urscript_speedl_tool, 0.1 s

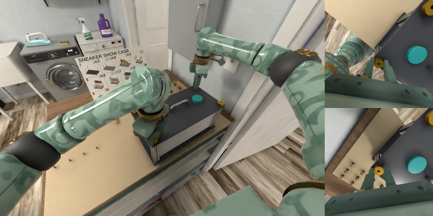R 171 364 535, 0 100 0, -3 0 -100, 26. L -29 363 224, 0 100 1, 52 -1 85, 26. Base. Head -20 45. Camera 1418, 0 70 71, 100 0 0

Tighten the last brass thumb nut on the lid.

speedl(in_tool([0.000, 0.000, 0.000, 0.00, 0.00, 0.04]), a=5) # right
rq_move(255) # right
speedl(in_tool([0.001, 0.001, -0.010, 0.00, 0.00, 0.04]), a=5) # left
rq_move(255) # left
set_base([0.000, 0.000, 0.00])
set_head([0.00, 0.00])
